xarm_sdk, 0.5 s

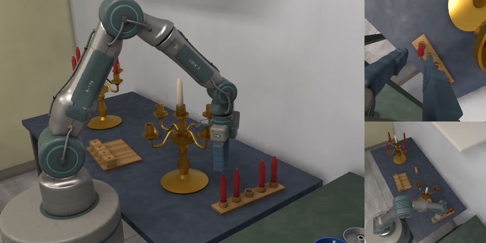R 488 -185 167, 1 0 -100, 86 50 0, 36. Base. Camera -385 -1073 841, 58 72 -39, 77 -64 -5
arm.set_servo_cartesian([488.1, -185.1, 167.2, 179.9, 0.4, 120.3])
arm.set_gripper_position(336)
base.move(0.0, 0.0, 0.0)

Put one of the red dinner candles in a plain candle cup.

arm.set_servo_cartesian([490.1, -186.8, 125.3, 179.9, 0.4, 120.3])
